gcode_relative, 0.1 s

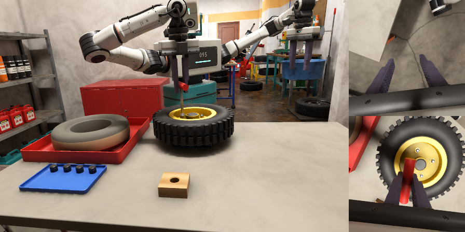R 350 -300 1054, 0 0 -100, 35 94 0, 21. L 469 282 1078, 0 0 -100, -97 25 0, 62. Base. Camera 970 -781 1197, -78 56 -29, 60 80 -6

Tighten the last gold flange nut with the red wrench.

T1 G91 G1 X0.0 Y0.0 Z0.0 A0.1 B0.0 C12.5 S0.0
